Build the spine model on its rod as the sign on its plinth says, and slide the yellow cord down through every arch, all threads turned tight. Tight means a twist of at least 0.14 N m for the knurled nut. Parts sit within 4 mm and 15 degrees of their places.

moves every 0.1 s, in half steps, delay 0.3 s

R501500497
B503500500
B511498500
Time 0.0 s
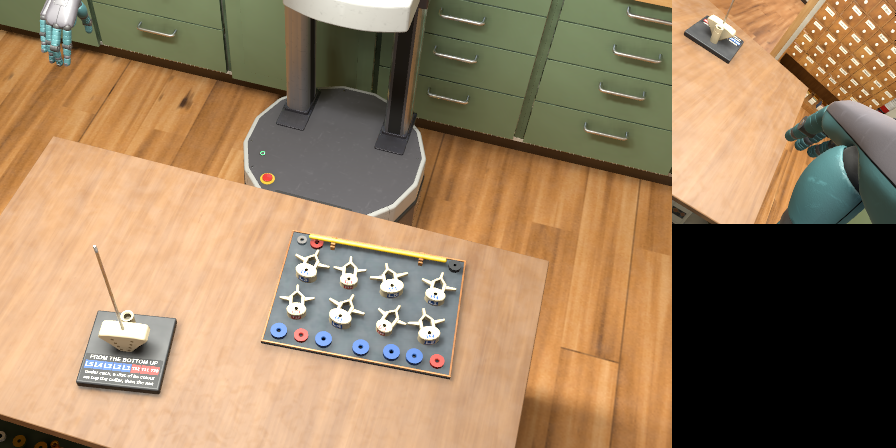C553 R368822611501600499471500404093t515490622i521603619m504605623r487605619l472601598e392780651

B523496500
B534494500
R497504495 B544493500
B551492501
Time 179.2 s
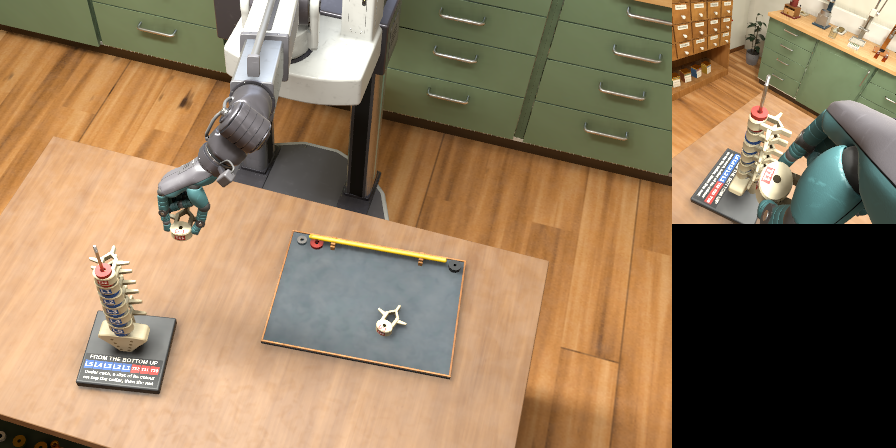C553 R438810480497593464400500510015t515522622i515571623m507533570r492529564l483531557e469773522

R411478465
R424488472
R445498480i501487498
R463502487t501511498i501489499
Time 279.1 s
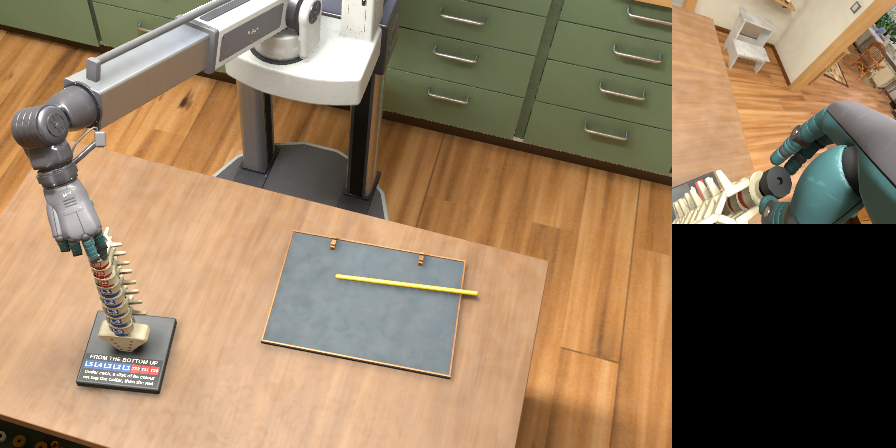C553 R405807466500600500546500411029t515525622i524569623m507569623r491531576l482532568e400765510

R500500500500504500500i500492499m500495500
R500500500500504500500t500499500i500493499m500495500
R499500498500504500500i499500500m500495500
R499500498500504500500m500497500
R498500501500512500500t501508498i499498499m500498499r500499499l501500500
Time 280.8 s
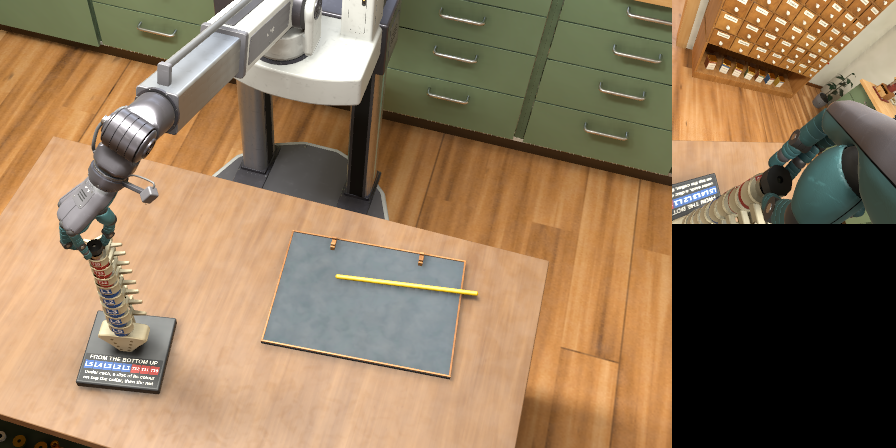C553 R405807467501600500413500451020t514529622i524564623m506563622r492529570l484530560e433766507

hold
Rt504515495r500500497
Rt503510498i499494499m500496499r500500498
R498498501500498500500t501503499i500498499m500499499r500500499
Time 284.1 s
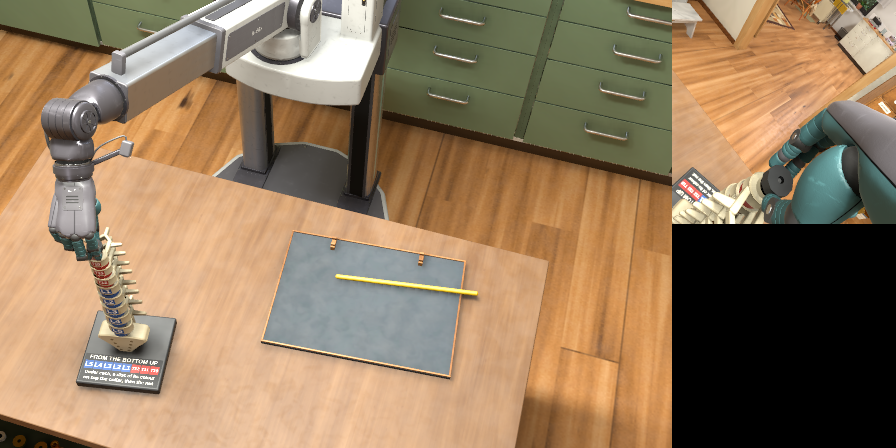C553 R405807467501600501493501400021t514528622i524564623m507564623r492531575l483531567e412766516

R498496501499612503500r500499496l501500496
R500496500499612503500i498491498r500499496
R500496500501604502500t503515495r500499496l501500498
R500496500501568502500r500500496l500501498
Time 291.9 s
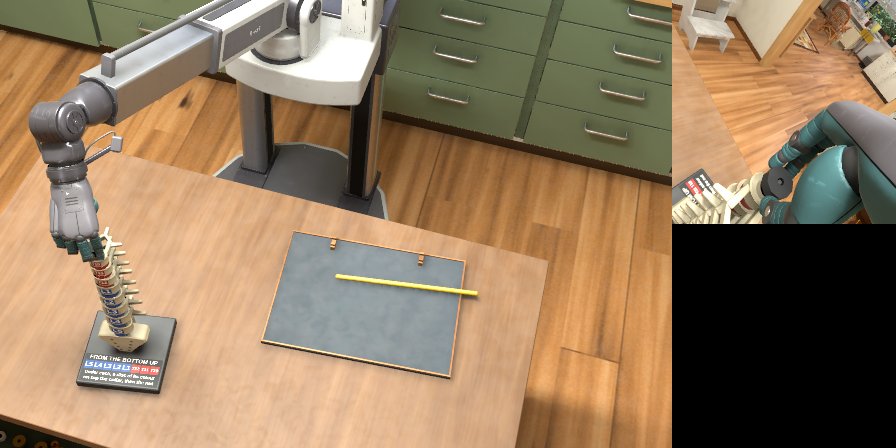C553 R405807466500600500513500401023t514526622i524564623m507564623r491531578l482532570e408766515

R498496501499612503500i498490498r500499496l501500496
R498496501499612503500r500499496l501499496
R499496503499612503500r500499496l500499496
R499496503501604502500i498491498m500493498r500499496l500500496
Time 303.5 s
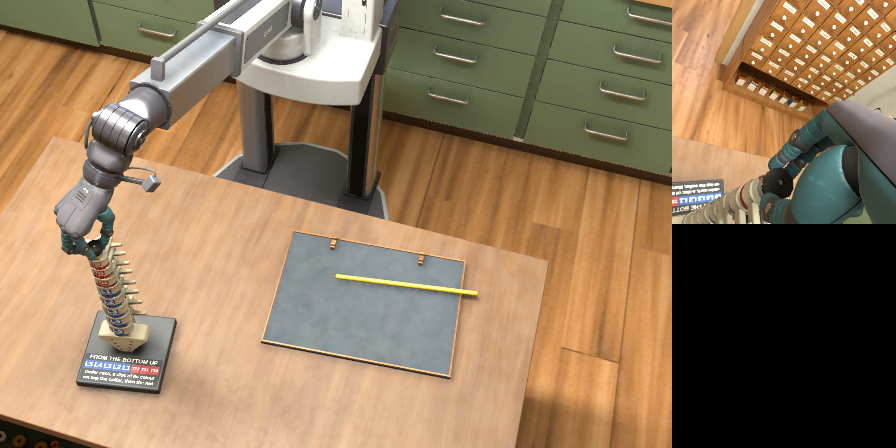C553 R405808466500600500433500426020t515528622i524562622m506563622r492529572l484530562e428766512

R498500501500538500500i498489497m499488495r500500496
R498500501500538500500t506525490i498488497m499486494r500500496l500501499
R497500502500540500500t508525490l500501499
R497500502500540500500t510525490m499485493r500500497
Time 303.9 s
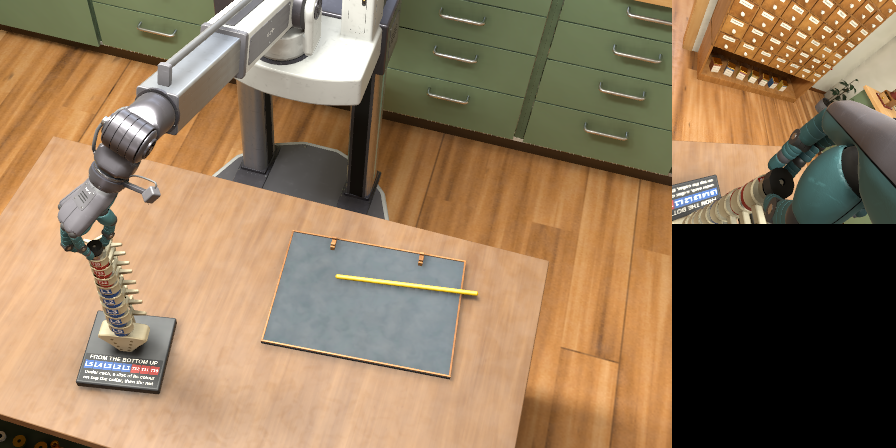C553 R405808466500600500418500443019t512529621i524561622m507564623r492528568l483530558e432766509

R497500502500536500500
R497500502502526499500t513525490r500500497
R498500504502518499500
R498498501500494500500t516525490
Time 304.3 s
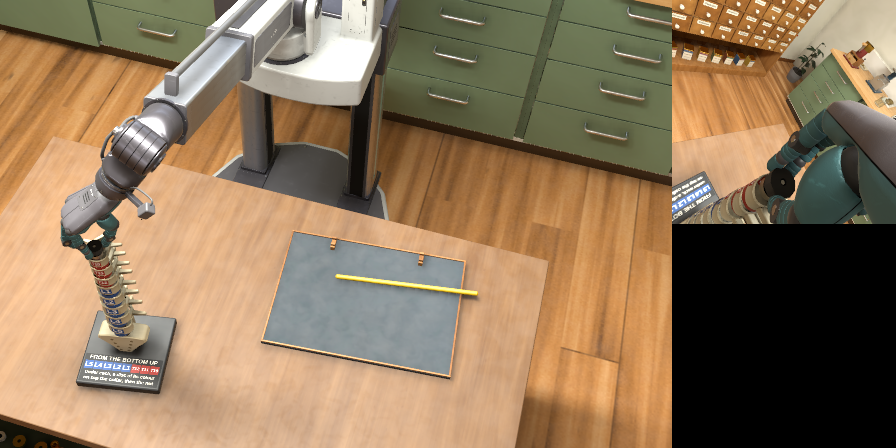C553 R405808466500600499406500467017t508530621i525560622m506565623r492528565l483531556e435766503

hold
Rt518525489m499484493
R497500502500502500500i496489496
hold
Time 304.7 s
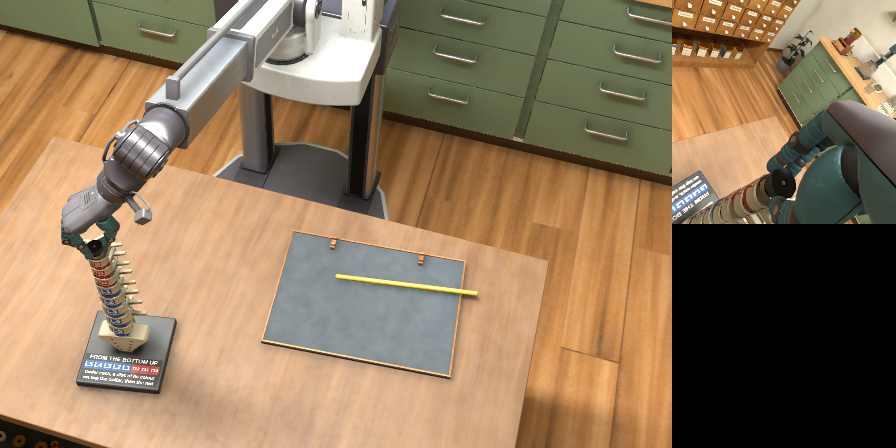C553 R405808466500600499404500471017t508530621i525559622m506565623r492528564l483531556e436766500

Rt511516495i498493498m500490496r500500499
Rt501503500i500498500m501498500r500500499
Rt499500500i501500500m501500500r499500500
Rt500499500m500501500r499500500
Ri500501500r500500499
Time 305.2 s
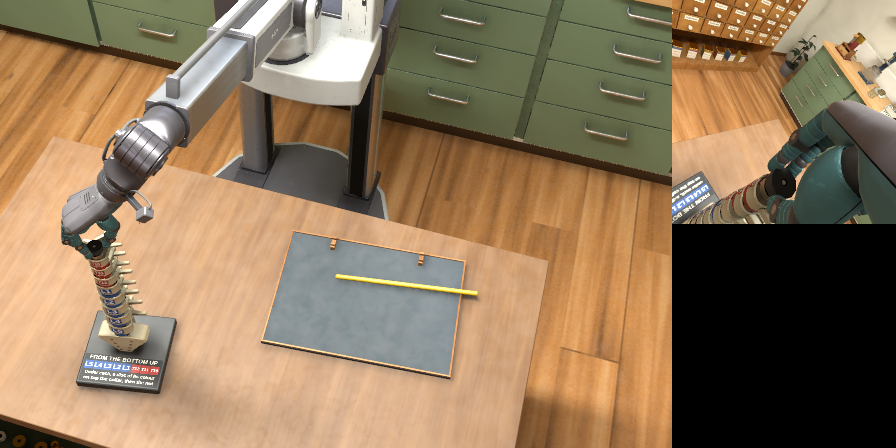C553 R405808466500600499405499470018t509529621i524560622m505565623r492528564l483531556e436766501

Rt501499499i500501500m500501499r500500499
Rt502497500i499505501m500504500r501500500l500500501
Rt505493500i499512500m500508500r500500504l500500502
Rt506491500i499518499m500510500r500502509l500500505
Rt505492501i499514499m500510500l500500507
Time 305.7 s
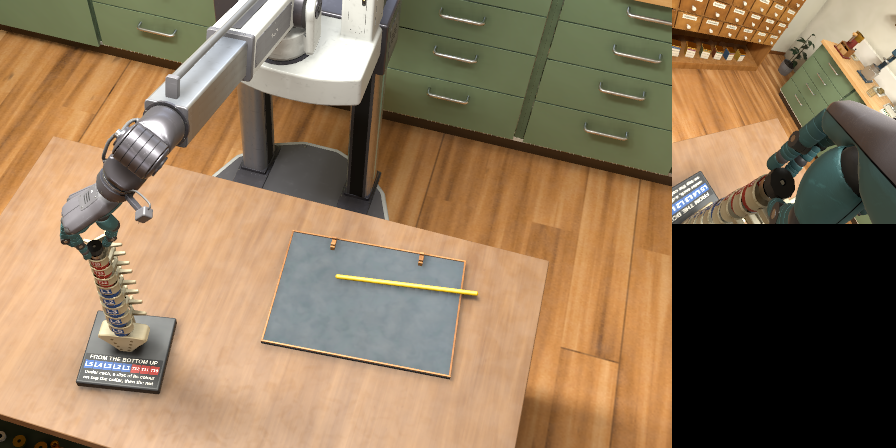C553 R405808466500600499404499471022t508527621i525562623m506567623r492528564l483531556e436766501

Ri499506499m501506500r499502508l500500510
Rt501498501m501502500r499501506l499501507
Rm500499500l500501506
R499498498i500499500m500499500r500501502
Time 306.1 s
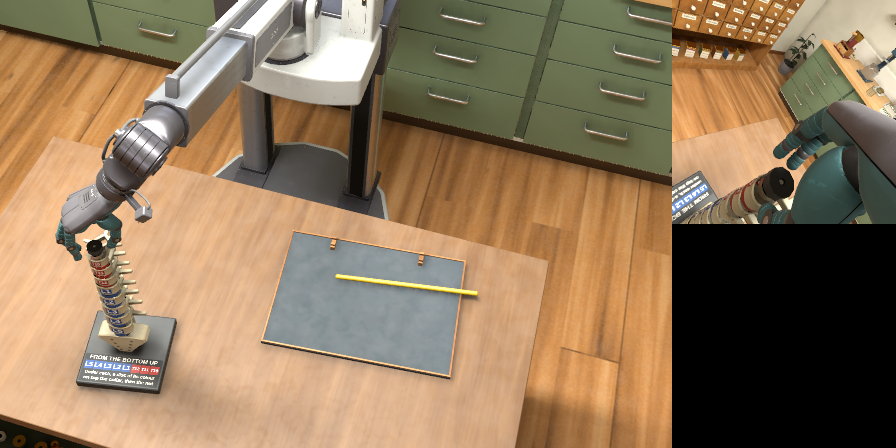C553 R405808466500600499404500471045t514518621i524579623m506578623r492530572l483531562e436766501

R499494498m500499500r500501501l500500503
R498484501
R499474503
R499462507
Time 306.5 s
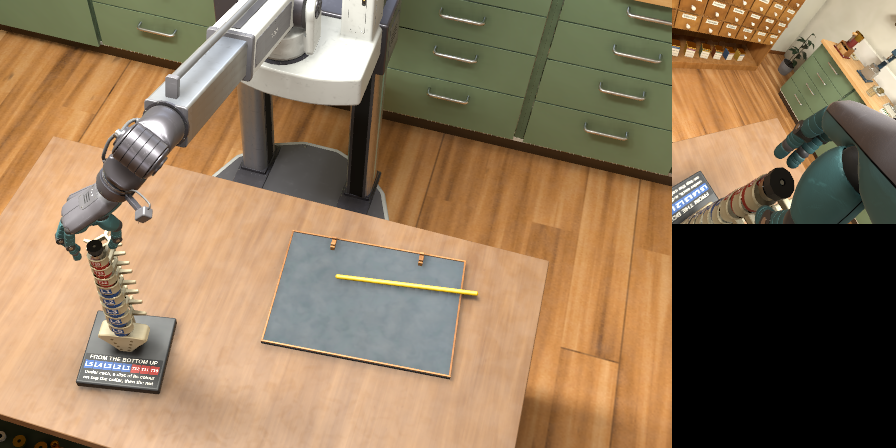C553 R405807466500600499404500471046t514517622i524578623m506578623r491531578l482532569e436766501

R500462509
R501478506l500501501
hold
hold
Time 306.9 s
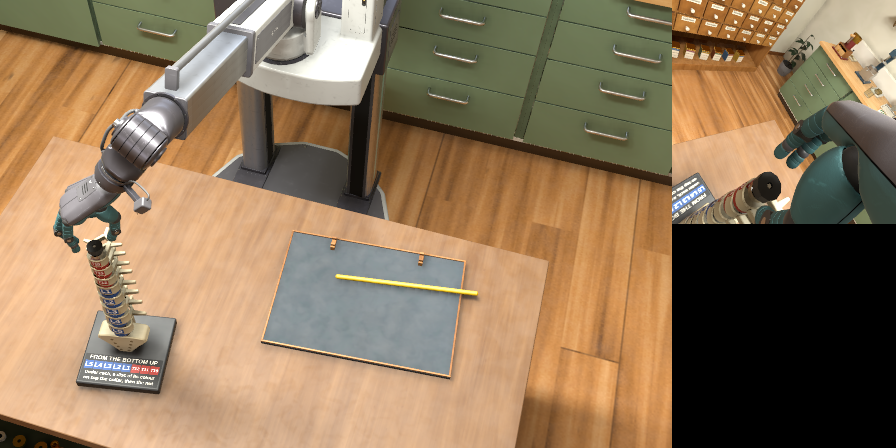C553 R405801467500600499404499471046t514517622i524578623m506578623r491532578l482532570e436761501

hold
Ri500501500
Rt501496501i499506500m499493498
Rt500486501i496515499m499482491
Rt500478501i493522497m499467478
Rt500477499i494520496m500466470
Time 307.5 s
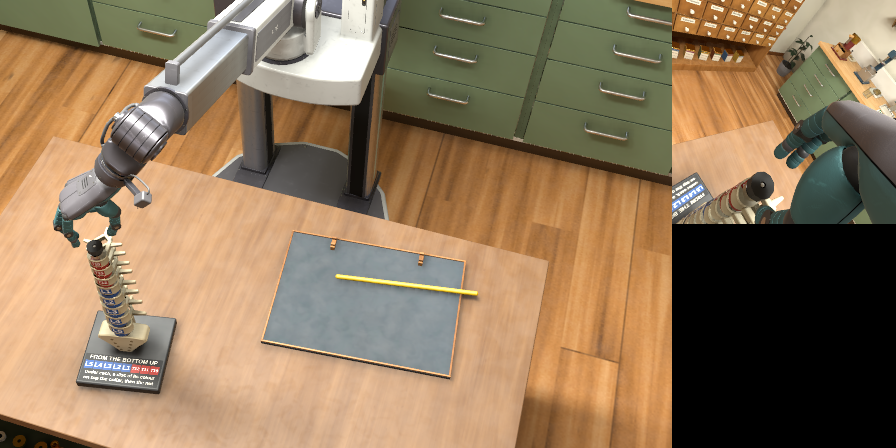C553 R406800468500600499404500471046t514517622i524578623m506578623r491532578l482532570e437759502

Ri495512496m501477474
Ri498505498m501490484
Rm501497492
hold
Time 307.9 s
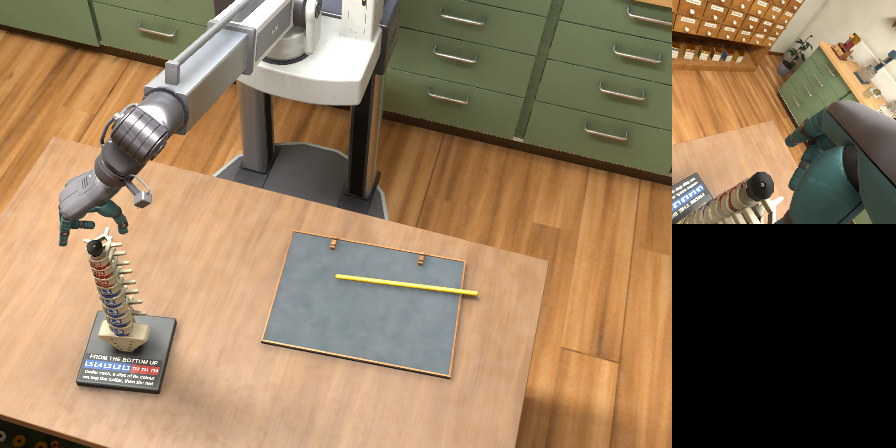C553 R406800468500600499404500471062t515495623i517600620m505542599r491532578l482532570e437759502

R503496501t500503500i500498501
R514490504t500506500i499495502
R532488507t500509500i499492503
R555498512t500511500i500491503
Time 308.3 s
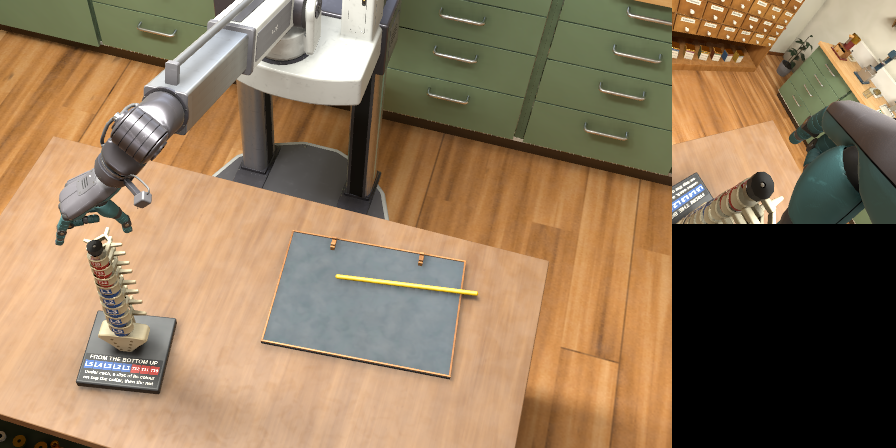C553 R406800468500600499404500471065t515490622i516603618m506537587r491532578l482532570e437759502

R576514517t500511500i500490502
R594528520t500511500i500490502
R601536521t500511500i500489502
R604540522500496500500t500509500i500492501
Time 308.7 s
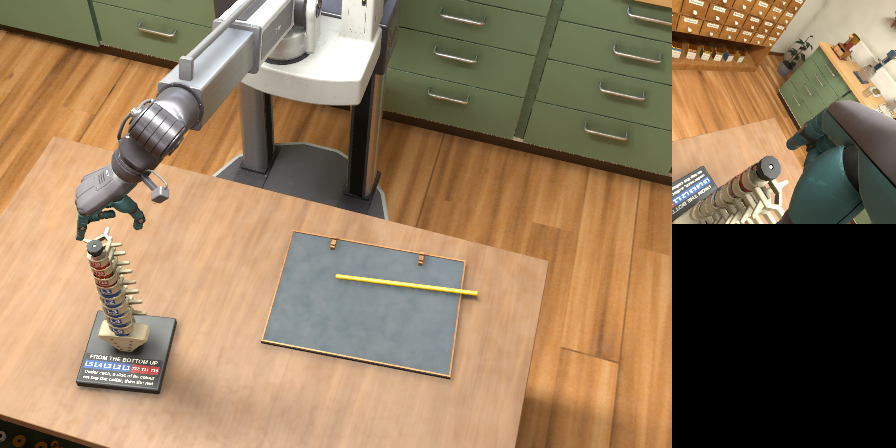C553 R415799469500600499404499471050t515500622i515594621m506537587r491532578l482532570e443758504

R602542523499492498500i500491501
R602544523501486497500t500505500i500491500
R601544521502482499500t500504500i500490500
R601544521502478499500t500505500
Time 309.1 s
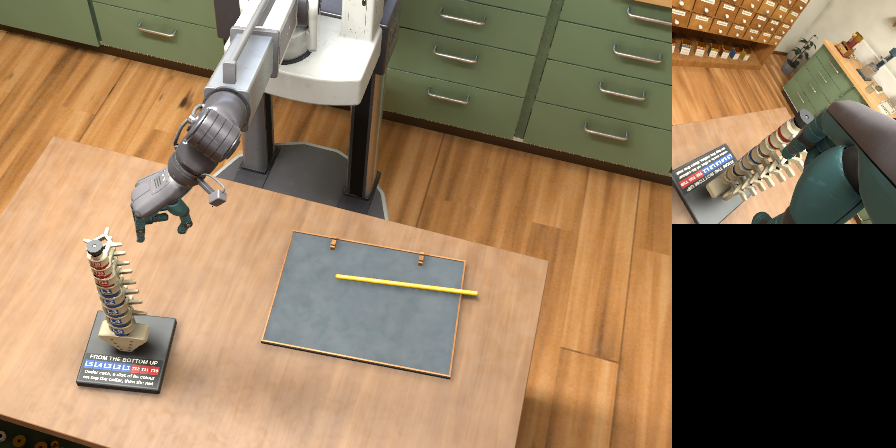C553 R436806474499600499405499469032t515513622i515583623m506537587r491532578l482532570e461765509

R600546522501476497500t500507500i500493500
R599548520501474497500t500507500i500494500
R599548520500472500500t500507500
R599546520500470500500t500504500
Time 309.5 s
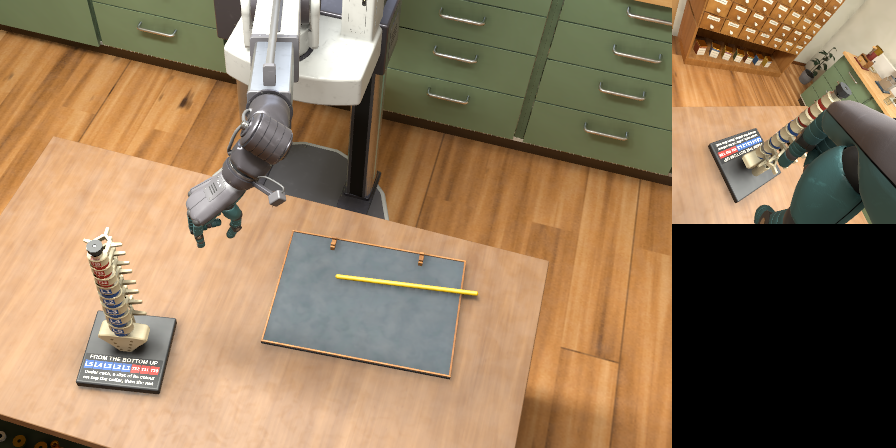C553 R458816478499600499410499457022t515518622i515572623m506537587r491532578l482532570e479773516

R600548522501470497500t500505500
R600550522501470497500t500505498i500494499l501500500
R599550520501468497500t500503500i499500500
R597550521501468497500t500501500i500501500
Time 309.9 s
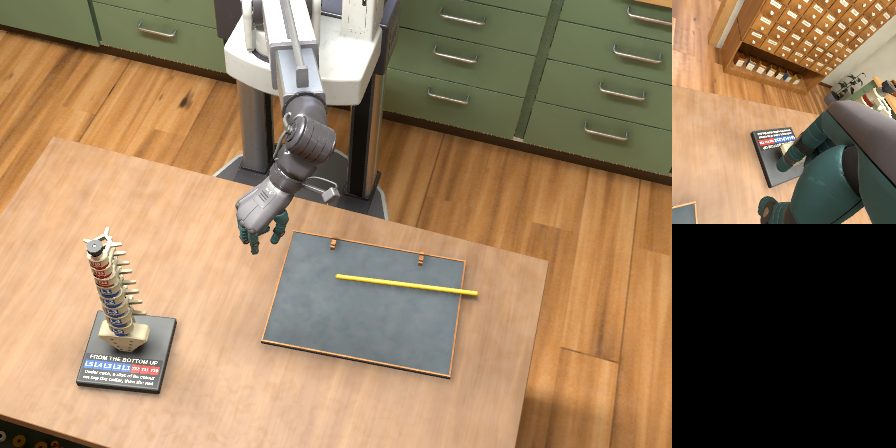C553 R480826482499600499421499439012t515525622i515567623m506537587r491532578l482532570e494782525

R597548521499468498500
R599550520499468498500l500500501
R599550520502468499500
R597550521502468499500
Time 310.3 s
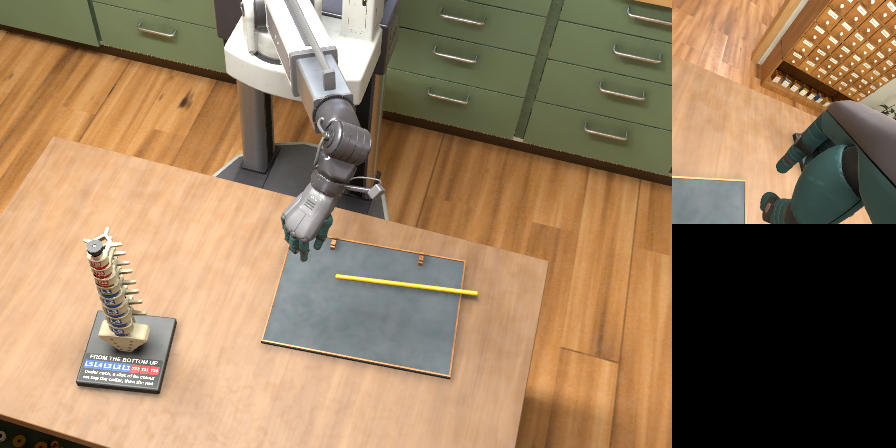C553 R501836487500600499436500423008t515528622i515566623m506537587r491532578l482532570e507791533

R597550521501470497500
R596552519501472497500
R598552518499472498500
R598552518499474498500
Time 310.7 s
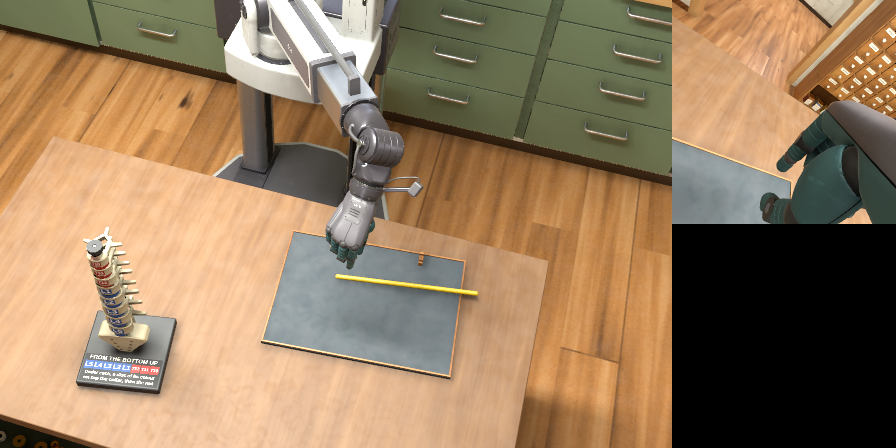C553 R522847491500600499456500410009t515528622i515567623m506537587r491532578l482532570e520800540

R596552519501478497500
R596554519501480497500
R596556519502482499500
R596556519500488500500
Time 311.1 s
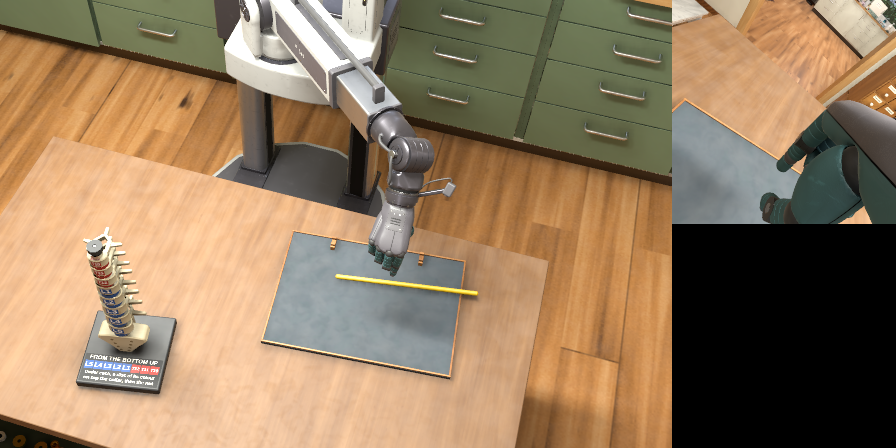C553 R544858495500600499474500404009t515528622i515567623m506537587r491532578l482532570e533809544

R593558519499492498500
R591562519
R583560517
R571556515
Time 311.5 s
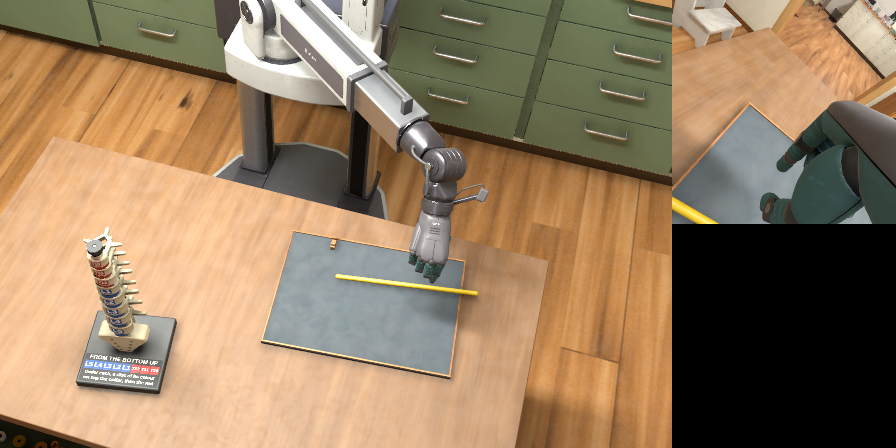C553 R564870499500600500484500401009t515528622i515567623m506537587r491532578l482532570e548819547

R554548511
R535538505
R518526504
R505512502
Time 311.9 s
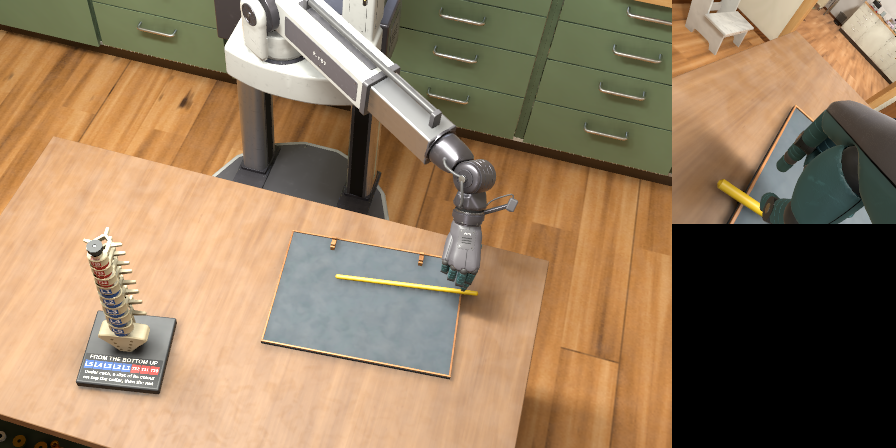C553 R581883503501600499485499401009t515528622i515567623m506537587r491532578l482532570e563830550

hold
hold
hold
hold
